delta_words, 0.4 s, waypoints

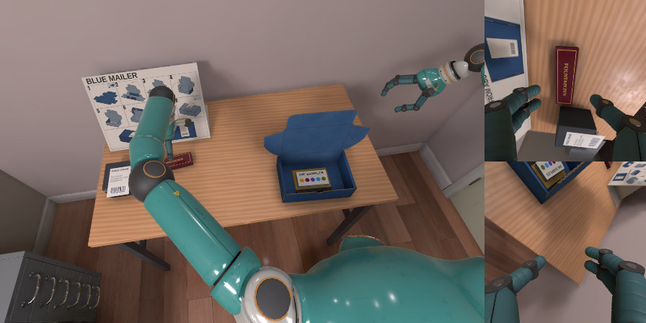R 475 657 628, -57 80 17, -65 -57 50, 59, tips 0 -39 145, 12 38 146, -12 37 146. L -302 761 534, -20 98 -4, 25 1 -97, 75, tips 0 47 146, 12 -45 147, -12 -45 147. Base. Camera 880, -4 85 52, 100 5 0

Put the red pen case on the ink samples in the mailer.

R right 0 open 1t500500500i500500500m500500500 L left 10 down 102 near 1 tipaway 0 open 1t500500499i500500500m500500500 B500500500
